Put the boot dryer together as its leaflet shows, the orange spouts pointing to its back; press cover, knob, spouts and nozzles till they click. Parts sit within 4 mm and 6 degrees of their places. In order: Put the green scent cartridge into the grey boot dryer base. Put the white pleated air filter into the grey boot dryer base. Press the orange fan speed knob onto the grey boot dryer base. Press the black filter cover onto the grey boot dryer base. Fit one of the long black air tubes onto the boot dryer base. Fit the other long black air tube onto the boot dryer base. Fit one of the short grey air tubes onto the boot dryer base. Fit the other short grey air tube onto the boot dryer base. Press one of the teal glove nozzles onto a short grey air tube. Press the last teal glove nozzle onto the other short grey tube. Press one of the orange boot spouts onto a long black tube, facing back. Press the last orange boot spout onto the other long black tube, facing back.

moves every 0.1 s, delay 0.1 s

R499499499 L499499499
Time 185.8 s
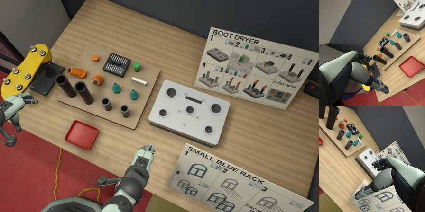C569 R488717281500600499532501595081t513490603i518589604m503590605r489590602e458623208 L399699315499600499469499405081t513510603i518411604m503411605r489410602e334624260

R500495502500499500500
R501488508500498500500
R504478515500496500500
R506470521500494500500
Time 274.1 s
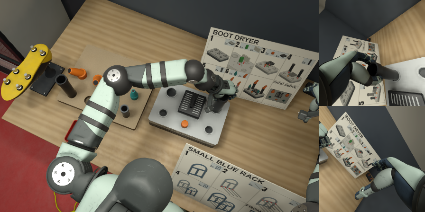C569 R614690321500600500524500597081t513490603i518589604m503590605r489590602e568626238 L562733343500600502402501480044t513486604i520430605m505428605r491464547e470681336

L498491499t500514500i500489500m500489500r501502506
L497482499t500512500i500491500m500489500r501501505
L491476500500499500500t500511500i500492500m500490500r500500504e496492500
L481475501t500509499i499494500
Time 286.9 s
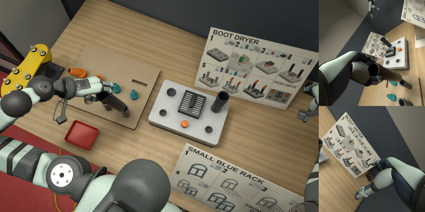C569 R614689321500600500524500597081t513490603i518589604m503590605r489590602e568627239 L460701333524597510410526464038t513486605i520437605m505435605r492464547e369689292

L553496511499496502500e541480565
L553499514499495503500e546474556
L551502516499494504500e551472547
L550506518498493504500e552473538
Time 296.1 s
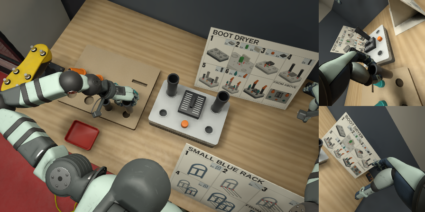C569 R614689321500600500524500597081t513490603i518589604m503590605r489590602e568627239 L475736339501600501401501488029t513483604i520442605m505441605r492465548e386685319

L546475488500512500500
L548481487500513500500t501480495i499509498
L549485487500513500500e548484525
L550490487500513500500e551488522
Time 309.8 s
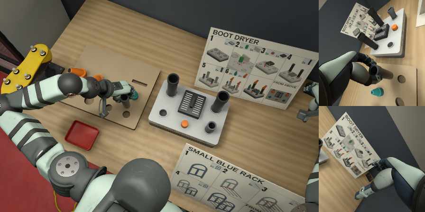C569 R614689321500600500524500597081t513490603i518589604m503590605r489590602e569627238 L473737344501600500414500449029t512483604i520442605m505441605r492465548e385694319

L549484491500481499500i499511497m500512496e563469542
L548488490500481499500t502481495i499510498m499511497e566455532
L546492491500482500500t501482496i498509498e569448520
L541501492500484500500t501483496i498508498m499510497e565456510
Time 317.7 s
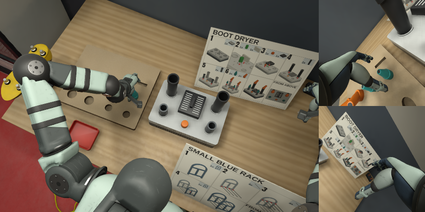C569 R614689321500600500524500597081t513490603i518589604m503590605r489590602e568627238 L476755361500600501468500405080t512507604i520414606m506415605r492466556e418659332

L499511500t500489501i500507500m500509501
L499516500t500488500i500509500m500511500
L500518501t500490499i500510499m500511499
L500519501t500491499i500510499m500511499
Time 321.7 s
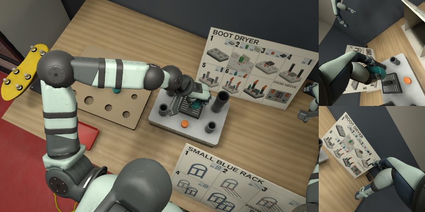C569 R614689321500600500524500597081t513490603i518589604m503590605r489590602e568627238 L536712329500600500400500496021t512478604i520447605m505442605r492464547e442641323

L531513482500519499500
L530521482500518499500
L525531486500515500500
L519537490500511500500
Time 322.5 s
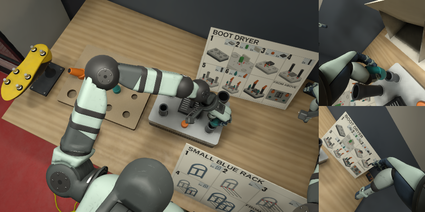C569 R614690321500600500524500597081t513490603i518589604m503590605r489590602e568627238 L554732320500600500405500532021t512478604i520447605m505442605r492464547e465653327

L498499499500500500500e501501500
hold
Lt501485496
hold
hold
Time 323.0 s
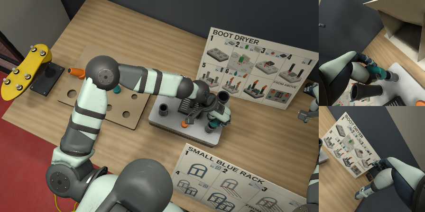C569 R614690321500600500524500597081t513490603i518589604m503590605r489590602e568627238 L554732319500600500405500532021t512478604i520447605m505442605r492464547e466653328

hold
hold
L498499500
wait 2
L498499499m500512495
hold
L498501499
L498504500499500499500
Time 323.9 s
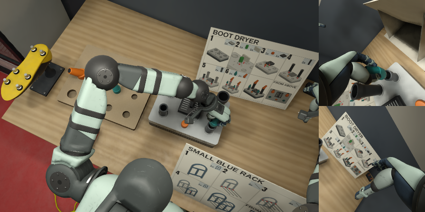C569 R614690321500600500524500597081t513490603i518589604m503590605r489590602e568627238 L553732320500600500405500532021t512478604i520447605m506442605r492464547e465653328

L497506500498500499500
L497506500498500499500
L498506500
L499505500499500500500
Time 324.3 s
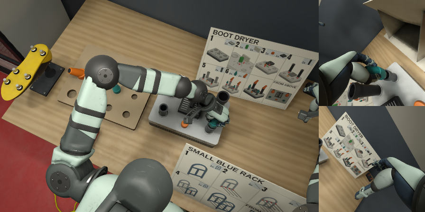C569 R614689321500600500524500597081t513490603i518589604m503590605r489590602e568627238 L553734320501600498405501532021t512478604i520447605m506442605r492464547e465655329

L499505499
L498506499
L498509500
L498513500
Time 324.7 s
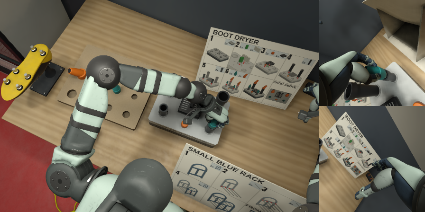C569 R614690321500600500524500597081t513490603i518589604m503590605r489590602e568627238 L553737320501600497405502532021t512478604i520447605m506442605r492464547e465657330

L498513500t502483495i499504499m499513495
L498509500t502479493i499506498m499514494
Lt502476491i499508497m499516493
Lt502474490i499509497m500517493
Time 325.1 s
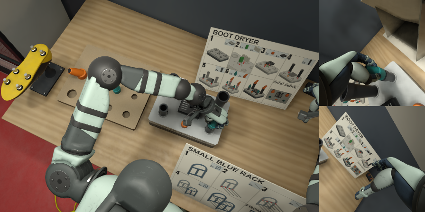C569 R614689321500600500524500597081t513490603i518589604m503590605r489590602e568627238 L553739319502600497405502532021t513478604i520447605m505442605r492464547e466658330

Lt502473489i499509497m500518492
L497508501t502472489i498510497m500519492
L497512500t502473489
L496516500t501474490i498509497
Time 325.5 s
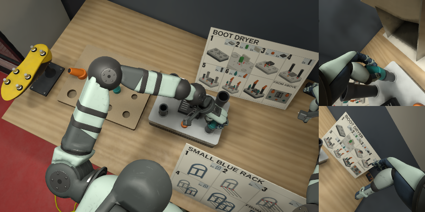C569 R614689321500600500524500597081t513490603i518589604m503590605r489590602e568627238 L553739320502600497405503532020t513477604i520447605m506441605r492464547e466659330

L495519501t502474490i498511496m499516495
L496518501t502476490i498510496m499515495
Lt502478492i498508497m499513496
Lt501483495i498505499m499510498r500500501
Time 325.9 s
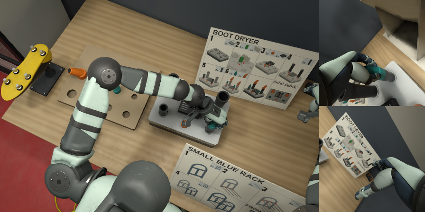C569 R614689321500600500524500597081t513490603i518589604m503590605r489590602e569627238 L553741319503600497405504532020t513478604i520448604m506442604r492464547e466660331

Lt501488498i499502500m499507500
Lt500494499i500499500m500504500r500501503
hold
Li500499500r500501503
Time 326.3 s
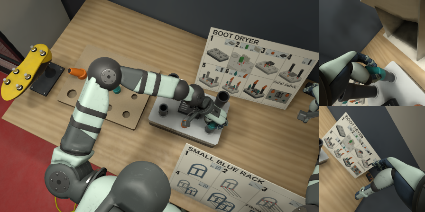C569 R614689321500600500524500597081t513490603i518589604m503590605r489590602e569627238 L553741319504600497405504532022t513480604i520448604m505443603r492465549e466660331

Lm500504501r500501503
hold
L496513501t500496500i500498501m500501502
L496508501t500508503i500486503m500490504r500500502
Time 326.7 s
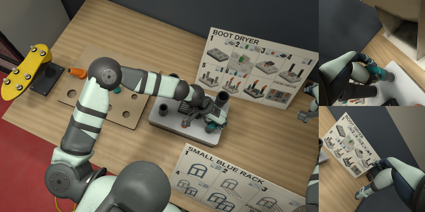C569 R614689321500600500524500597081t513490603i518589604m503590605r489590602e569627238 L553741319503600497405504532023t513480604i520446604m505442603r492466552e466660331

L497503500t500522502i501475502m500477503r500500503
L498499499t499526500i500473500m500475502r500500503
L499493499t500520498i500480498m500480499
L498494498m500491499
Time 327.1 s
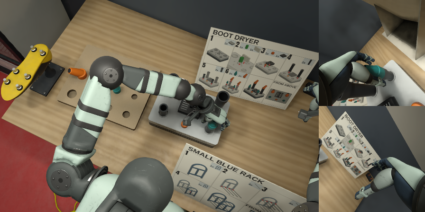C569 R614690321500600499524501597081t513490603i518589604m503590605r489590602e568627238 L553741320501600497405502532068t513501606i521421607m506420606r492466555e467659330

L498492498
L499487499
L499478500
L498469500
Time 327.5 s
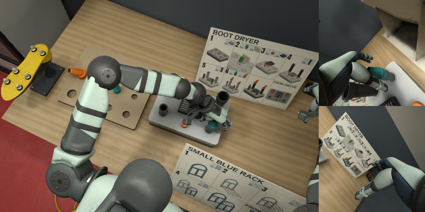C569 R614689321500600500524500597081t513490603i518589604m503590605r489590602e568627238 L553737320501600497405502532080t513507604i520414605m506415606r492466555e466657330

L492465502500498500500
L482466507500493500500e476484498
L470471513500489500500
L459478519501485500500
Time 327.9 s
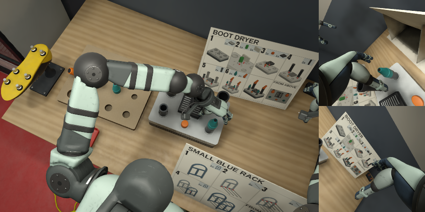C569 R614689321500600500524500597081t513490603i518589604m503590605r489590602e568627238 L548723322501600497403502526080t513507604i520414605m506415606r492466555e459650328

L453484523501483500500
L451490524500482500500
L451494523500481500500
L450498524500481501500
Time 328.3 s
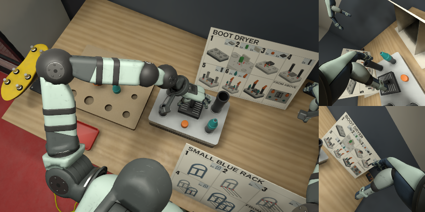C569 R614689321500600500524500597081t513490603i518589604m503590605r489590602e568627238 L529717332502600498400502500080t513507604i520414605m506415606r492466555e439644327

L450500524500481501500e456506495
L450503524500482500500
L451505524500482500500
L451507524500481501500
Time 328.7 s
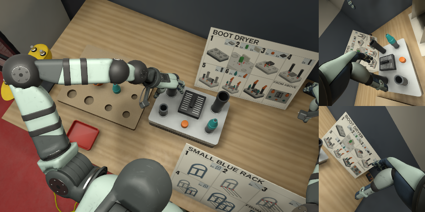C569 R614689321500600500524500597081t513490603i518589604m503590605r489590602e568627238 L508717343502600499404502473080t513507604i520414605m506415606r492466555e419646324

L452510523500481501500
L453512522500482501500
L453515523500482501500
L454517523501482501500
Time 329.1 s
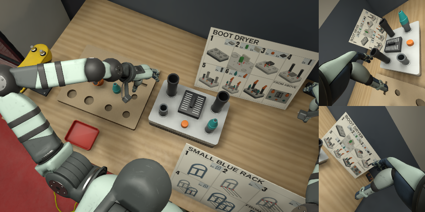C569 R614689321500600500524500597081t513490603i518589604m503590605r489590602e568627238 L487722353502600499415501447080t513507604i520414605m506415606r492466555e404652320

L455521522501483501500
L457525520500484501500e477528497
L459529519500484501500
L462534518500485501500
